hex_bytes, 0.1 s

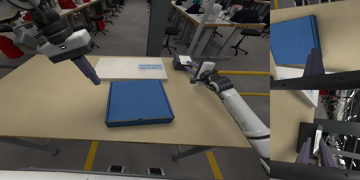R 348 360 535, -8 26 96, 4 -96 26, 25. L -152 261 277, 26 97 2, -96 26 -5, 0. Base. Head 3 49. Camera 1258, 0 75 66, 100 0 0

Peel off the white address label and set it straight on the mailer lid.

7F680782B800800800CDC800800800800800800FF1800800800800800
